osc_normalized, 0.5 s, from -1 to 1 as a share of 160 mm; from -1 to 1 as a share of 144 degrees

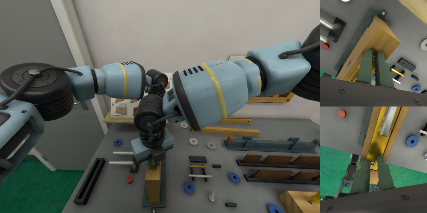R 347 31 1057, -1 0 -100, 49 -87 -1, 15. L 556 31 1057, 1 -1 -100, 35 -94 1, 8. Base. Head 2 35. Camera 140 3 1430, 82 3 -57, 3 -100 0

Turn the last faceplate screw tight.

[-0.002, 0.004, 0.002, 0.003, -0.004, 0.447, 0.74, -0.001, 0.005, 0.000, 0.001, -0.003, -0.447, 0.99, 0.000, 0.000, 0.000, 0.000, 0.000]
